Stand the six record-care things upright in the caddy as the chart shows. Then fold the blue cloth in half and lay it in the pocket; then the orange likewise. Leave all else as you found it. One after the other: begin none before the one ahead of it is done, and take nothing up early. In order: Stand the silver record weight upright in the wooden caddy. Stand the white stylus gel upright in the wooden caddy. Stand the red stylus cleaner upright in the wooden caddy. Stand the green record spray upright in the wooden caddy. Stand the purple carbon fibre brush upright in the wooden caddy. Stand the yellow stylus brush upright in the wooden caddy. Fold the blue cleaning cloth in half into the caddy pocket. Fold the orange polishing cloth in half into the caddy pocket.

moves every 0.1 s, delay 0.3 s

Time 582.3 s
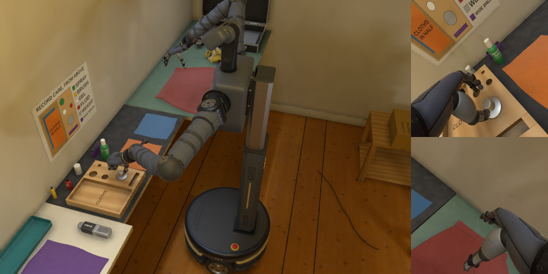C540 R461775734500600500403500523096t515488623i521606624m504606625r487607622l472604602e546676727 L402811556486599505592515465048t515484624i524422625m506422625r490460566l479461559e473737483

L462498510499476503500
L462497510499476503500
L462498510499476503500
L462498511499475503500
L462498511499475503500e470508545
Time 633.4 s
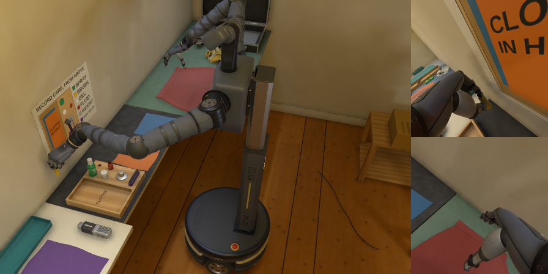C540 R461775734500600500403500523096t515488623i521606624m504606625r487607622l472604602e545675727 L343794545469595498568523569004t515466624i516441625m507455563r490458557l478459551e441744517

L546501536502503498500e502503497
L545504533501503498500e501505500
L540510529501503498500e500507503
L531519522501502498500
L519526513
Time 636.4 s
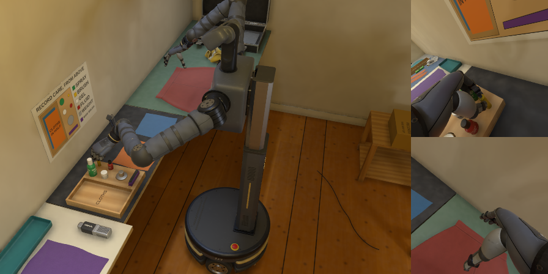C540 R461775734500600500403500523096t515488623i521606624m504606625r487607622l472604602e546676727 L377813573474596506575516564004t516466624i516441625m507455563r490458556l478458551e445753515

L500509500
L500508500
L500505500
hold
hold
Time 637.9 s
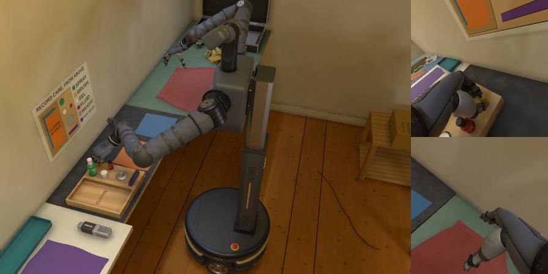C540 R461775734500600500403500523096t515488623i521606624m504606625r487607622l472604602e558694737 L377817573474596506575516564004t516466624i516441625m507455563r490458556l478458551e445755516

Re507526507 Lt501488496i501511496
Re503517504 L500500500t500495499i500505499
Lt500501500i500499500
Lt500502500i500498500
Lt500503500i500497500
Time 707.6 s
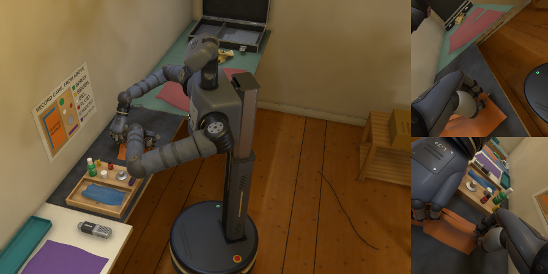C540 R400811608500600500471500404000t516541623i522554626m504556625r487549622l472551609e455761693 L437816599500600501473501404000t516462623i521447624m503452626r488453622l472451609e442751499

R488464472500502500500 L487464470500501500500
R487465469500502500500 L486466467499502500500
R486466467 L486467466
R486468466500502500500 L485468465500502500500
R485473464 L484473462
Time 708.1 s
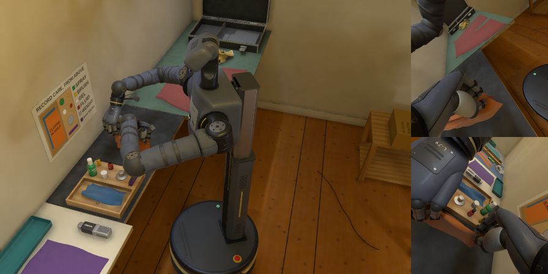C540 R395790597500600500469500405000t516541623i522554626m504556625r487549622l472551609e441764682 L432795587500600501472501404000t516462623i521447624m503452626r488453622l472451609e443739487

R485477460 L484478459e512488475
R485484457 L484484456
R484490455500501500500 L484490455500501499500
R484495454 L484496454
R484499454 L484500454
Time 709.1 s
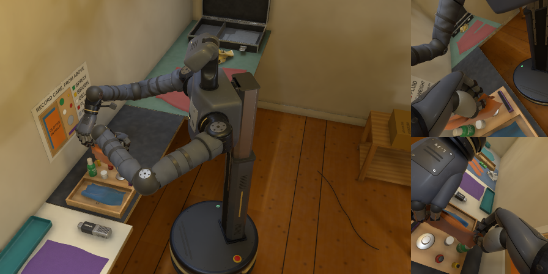C540 R379775552501600500466501406000t516541623i522554626m504556625r487549622l472551609e416762638 L415780542500600501469501405000t516462623i521447624m503452626r488453622l472451609e459735462

R498529496 L497527495
R498517498 L499516497
R500505498 L500506499
R501500500
hold
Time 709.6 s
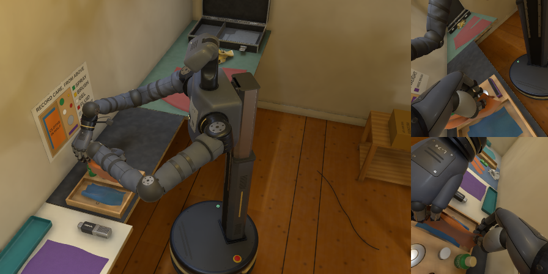C540 R377790545500600500466500406000t516541623i522554626m504556625r487549622l472551609e418768634 L413794535501600500469501405000t516462623i521447624m503452626r488453622l472451609e460742461

hold
hold
hold
R499499500
hold
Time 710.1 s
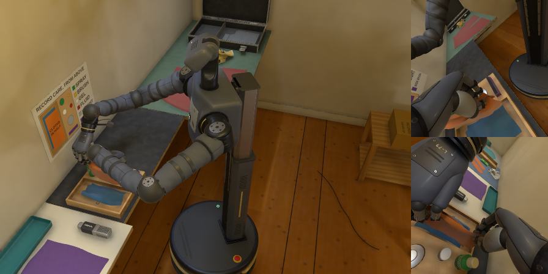C540 R377790545500600499466499406000t516541623i522554626m504556625r487549622l472551609e418768634 L413795534500600500469500405000t516462623i521447624m503452626r488453622l472451609e460742461

hold
hold
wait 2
R500510499 L499508497506500498500
R500520497 L498516494512500497500
R499525496 L498521492515500496500
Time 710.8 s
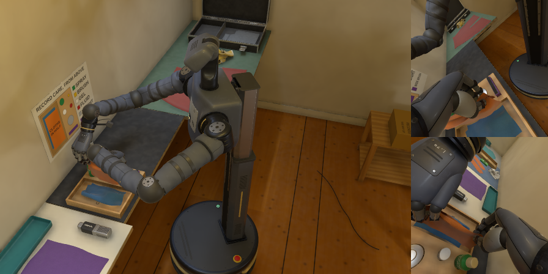C540 R376790545500600499466499406000t516541623i522554626m504556625r487549622l472551609e418768634 L413795534500600500469500405000t516462623i521447624m503452626r488453622l472451609e460742461

R499524496 L498521491515500496500
R500524497 L499521492515500496500
R500522498 L498520494514499496500
R500520499 L498519495512500496500
R499517499 L499519496510500497500e501514507
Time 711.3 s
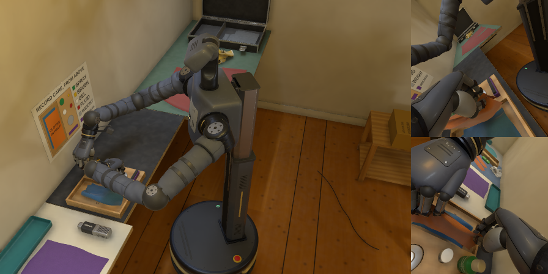C540 R376801543500600500466500406000t516541623i522554626m504556625r487549622l472551609e421773633 L412804532506597523469524408000t516462623i521447624m503452626r488453622l472451609e465755460

R499515496 L499517497506500498500
R498513493 L500515498503500499500
R498511491 L500513497
R497510490 L499512496
R497510489 L498511494
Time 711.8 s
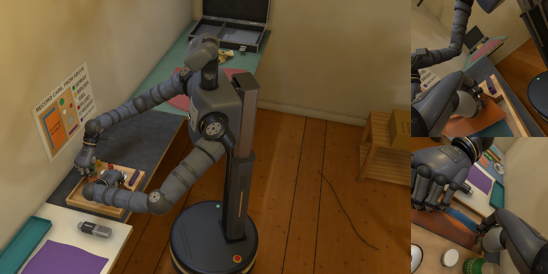C540 R375811542500600499466499406000t516541623i522554626m504556625r487549622l472551609e423776631 L411814530512591540471542414000t516462623i521447624m503452626r488453622l472451609e466762464

R497510489 L497510492
R497510489 L497508490
R497510489 L497507490499500501500
R497510490 L497506490498500501500
R497510489 L497506489497500500500
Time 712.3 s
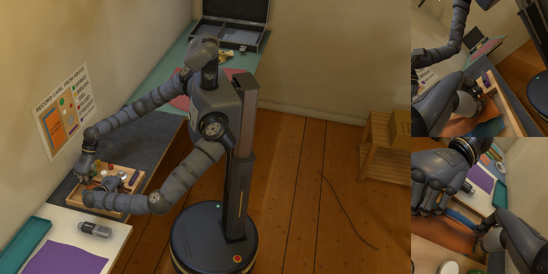C540 R374816536500600500466500406000t516541623i522554626m504556625r487549622l472551609e423777625 L410820527512590541472543414000t516462623i521447624m503452626r488453622l472451609e466765466

R497511490 L497506489497500500500
R497510490 L497505490497500501500
R498506494 L498503494
hold
hold
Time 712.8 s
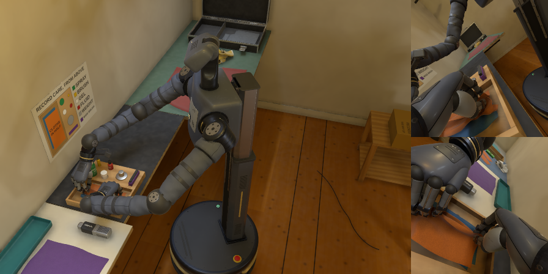C540 R372822530500600500466500406000t516541623i522554626m504556625r487549622l472551609e424777618 L409823521511592538471539413000t516462623i521447624m503452626r488453622l472451609e465764467

hold
hold
R500500500501500500500
hold
hold
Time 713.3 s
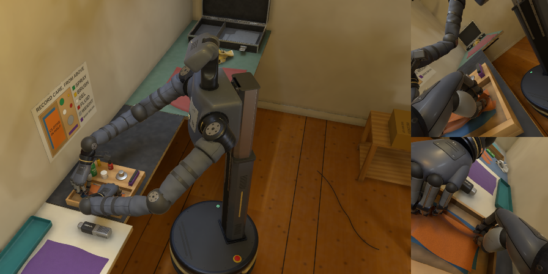C540 R372823529500600499466499406000t516541623i522554626m504556625r487549622l472551609e424777618 L408824520510593536471538412000t516462623i521447624m503452626r488453622l472451609e465764467

R501493504 L501494503501500500500
R502486507 L502488506503500499500
R503482509 L503486508503500499500
R504483509 L503486509503500499500e501495496
R503483511 L503485510503500499500
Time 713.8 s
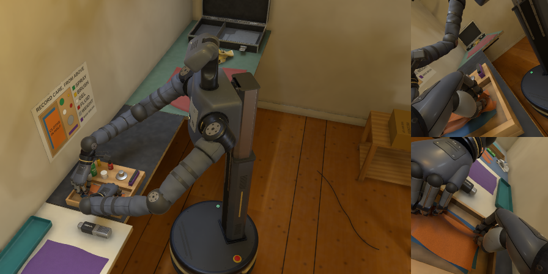C540 R372821530500600500466500406000t516541623i522554626m504556625r487549622l472551609e423776619 L409822521510592538471539413000t516462623i521447624m503452626r488453622l472451609e465764466

R503482511 L503486511503500499500
R504481513 L504486512503500499500
R505481514 L505486513503500499500
R504481514 L505486513503500499500
R504481513e496493515 L504487513503500499500
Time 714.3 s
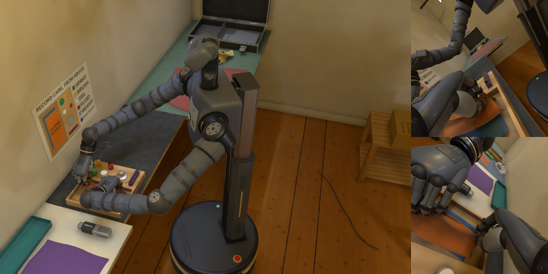C540 R374812536500600500466500406000t516541623i522554626m504556625r487549622l472551609e422775626 L410814526512590543472544415000t516462623i521447624m503452626r488453622l472451609e466762464

R503482511 L504488513504500499500
R502483509 L503488512504500499500
R502490505 L502493507
R501496502
hold
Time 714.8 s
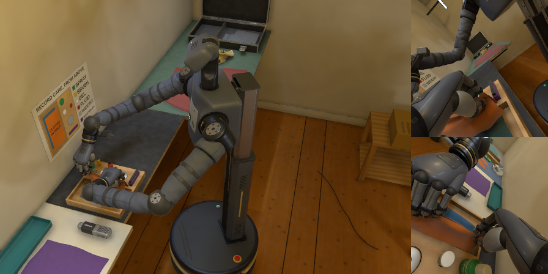C540 R376802543499600500466500406000t516541623i522554626m504556625r487549622l472551609e420772633 L413807534514587548472550418000t516462623i521447624m503452626r488453622l472451609e467763463

hold
hold
R500500500
hold
hold
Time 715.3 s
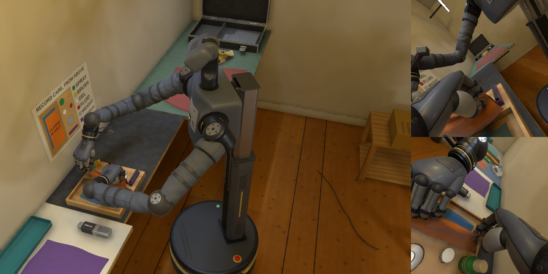C540 R376800544500600500466500406000t516541623i522554626m504556625r487549622l472551609e420771634 L413806535514586549473551418000t516462623i521447624m503452626r488453622l472451609e467763464

hold
hold
hold
hold
hold
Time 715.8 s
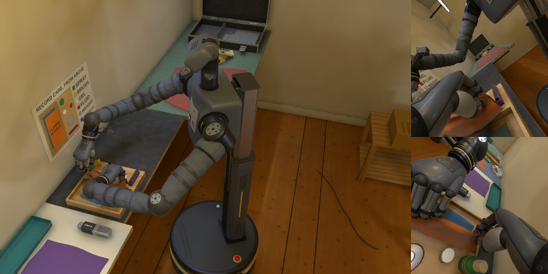C540 R376800544500600500466500406000t516541623i522554626m504556625r487549622l472551609e420771634 L413806535514586549473551418000t516462623i521447624m503452626r488453622l472451609e467763464

R500507501 L500506500
R500514500499500500500 L500512500e499501503
R499516497 L500514499
R498513493 L499512496
R497510489 L499511493
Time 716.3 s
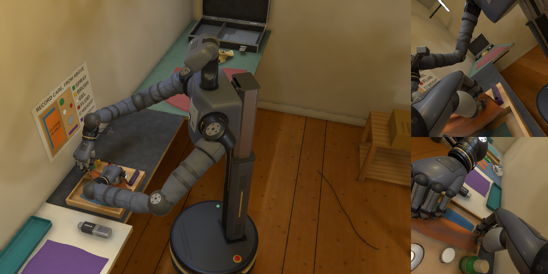C540 R376803544500600500466500406000t516541623i522554626m504556625r487549622l472551609e421773634 L413809535514586549473551418000t516462623i521447624m503452626r488453622l472451609e466763464

R497508487 L497509491499500500500
R496508486 L497508490
R496509488 L497507489
R496509488 L497506489499500501500
R496509488 L497506489
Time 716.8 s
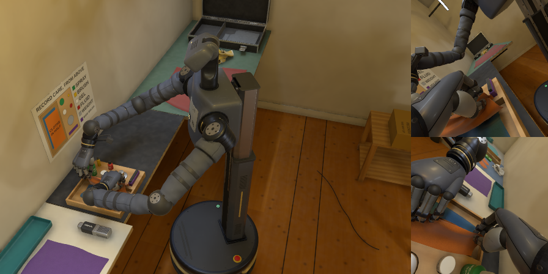C540 R374809538500600500466500406000t516541623i522554626m504556625r487549622l472551609e421774628 L412814531514586548473550418000t516462623i521447624m503452626r488453622l472451609e466765466

R497510489 L497506488498500500500
R497511489 L497507489498500500500
R497511490 L497507490497500501500
R498511491 L497508491496500501500
R498512493 L497508491496500501500
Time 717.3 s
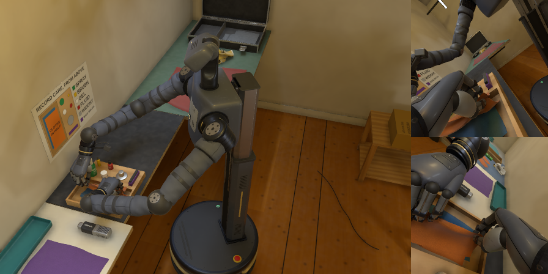C540 R372814531500600500466500406000t516541623i522554626m504556625r487549622l472551609e422774621 L410818525513588546472548417000t516462623i521447624m503452626r488453622l472451609e465765467

R499512493 L498508492496500501500
R499512494 L498508493495500502500
R499511496 L498508494494500502500
R499507498
hold
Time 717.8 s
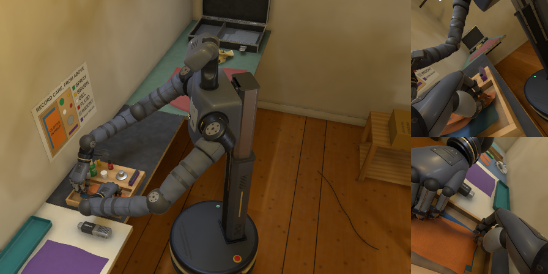C540 R371821527500600500466500406000t516541623i522554626m504556625r487549622l472551609e423775616 L409823520511591539471541413000t516462623i521447624m503452626r488453622l472451609e465765467

L500500500
hold
Lr500499500
R500499499t500505498i499497498m500503500r499507501l498506501 L500499499499500501500t500496499i499499500m501498499r499492501l498493501
R499499498t499489501i499512500m500513501r499517501l498514502 L499499499497500501500t499510501i500487501m500485500r499479502l497482502
R499499497t499478501i499520500m500514500r500522501l499522501 L499499498496500501500t499520502i500481501m500475500r499470501l500472500
R500499497t499475501i499518499m500517500r500522500l501518500 L500499498496500501500t499521502i500480501m501478501r500479499
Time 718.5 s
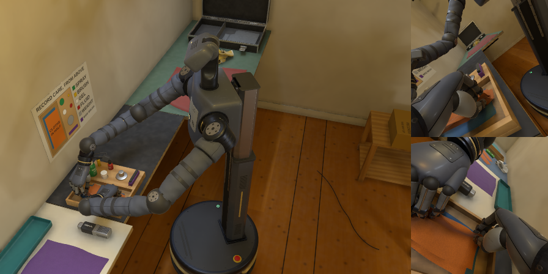C540 R371822527500600500466499406000t516541623i522554626m504556625r487549622l472551609e423775615 L408824519511593536471538412000t516462623i521447624m503452626r488453622l472451609e465764467

R500498498t499484500i500514499r501512499l501510499 L500498497496500501500t499514501i500487500m501486499r501490498e500493495
R499498497r501506498l502508499 L499498497497500501500m501493499r501497499l501495499e499493496
R499497496i500503500 L499498497496500502500
R499495496l501504499 L499498497495500502500r500498500
R499490496r500501500 L499495495493500502500
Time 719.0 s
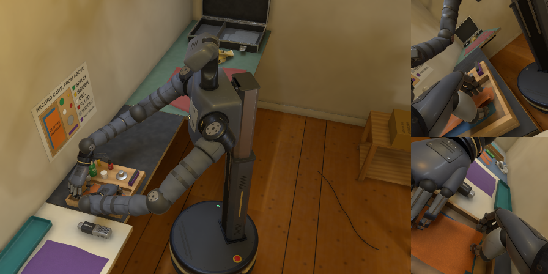C540 R371822525500600500466499406042t515518624i521575625m504575625r487576622l472574610e423775613 L408823517509595530470531410041t515482624i521425626m504427626r487425622l472423609e465761465

R499485496 L498490494491500502500
R499477497 L499480495491500503500
R500471498 L499471496492500503500
R500466500 L500463498493500502500
R500462502 L500459501494500501500e500474491
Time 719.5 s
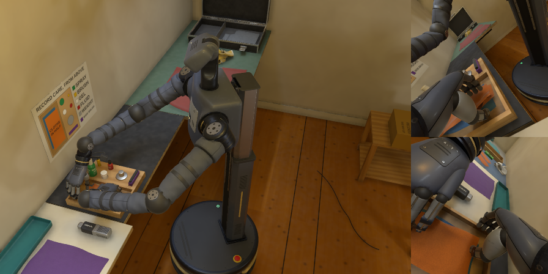C540 R370816523500600500466499406044t515517624i521576625m504576625r488577621l473579609e421772611 L407820514505598518469518407045t515483624i521424625m504424625r488423622l472421609e465756461

R500462503 L500457502495500501500e500473492
R501462503 L500457502495500501500e500476494
R501466502 L501460501495500501500e499479496
R501471501 L501467501496500501500e498482498
R500483501 L500481501
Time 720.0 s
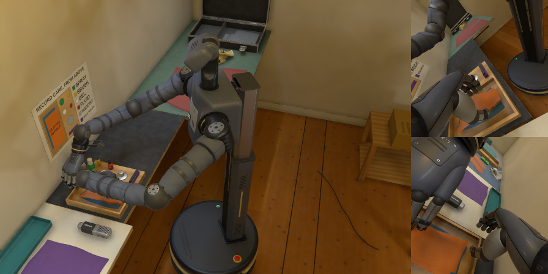C540 R370797523500600499466499406044t515517624i521576625m504576625r488577621l473579609e417765613 L407799513501600505469506405045t515483624i521424625m504424625r488423622l472421609e465743456

R500494501 L500494500
hold
hold
hold
hold
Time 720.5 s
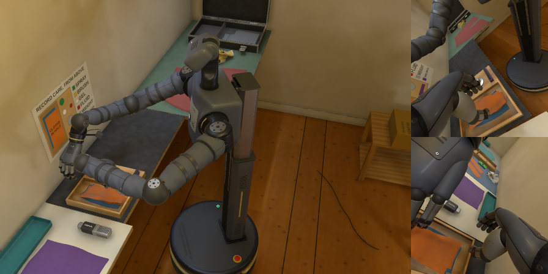C540 R370787524500600500466499406044t515517624i521576625m504576625r488577621l473579609e415761613 L407788513500600501469501405045t515483624i521424625m504424625r488423622l472421609e465738456

hold
hold
hold
hold
hold
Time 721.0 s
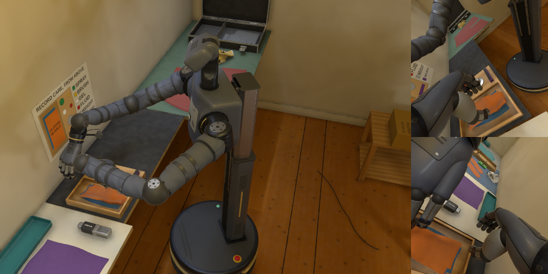C540 R370787524500600500466499406044t515517624i521576625m504576625r488577621l473579609e415761613 L407788513500600501469501405045t515483624i521424625m504424625r488423622l472421609e465738456

hold
hold
hold
hold
hold
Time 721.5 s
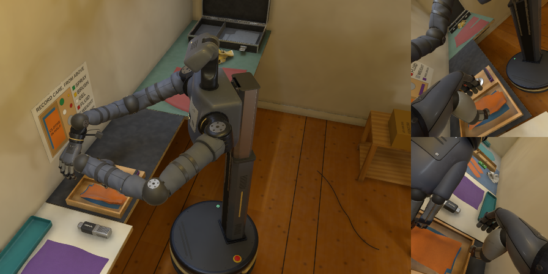C540 R370787524500600500466499406044t515517624i521576625m504576625r488577621l473579609e415761613 L407788513500600501469501405045t515483624i521424625m504424625r488423622l472421609e465738456

done
